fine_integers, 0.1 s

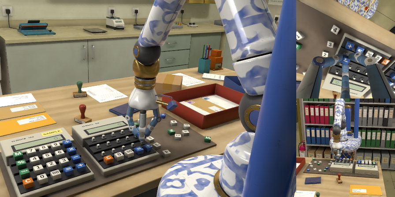R 433 51 74, 0 1 -100, 1 100 1, 19, tips 0 -16 145, 16 8 146, -16 8 146. Base. Camera -241 437 487, 80 -48 -36, -49 -87 6
43263,5133,7411,167,31366,97,1868,0,-1644,14475,1560,795,14597,-1606,828,14591,0,0,0

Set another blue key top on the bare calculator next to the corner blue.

43201,5015,7088,-107,31367,97,397,0,-1244,14287,387,442,14095,-410,520,14090,12,-2,0
